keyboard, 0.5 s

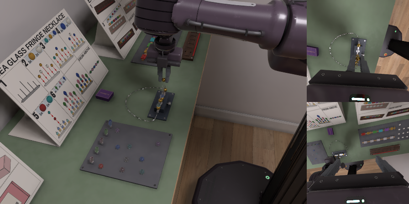R 10 363 983, 0 100 0, 35 0 94, 110. L 41 618 783, 1 100 0, 97 -1 -23, 13. Camera 724, 0 68 73, 100 -1 0

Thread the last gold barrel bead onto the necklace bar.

R> s1 L> d1 f9 e1 x13
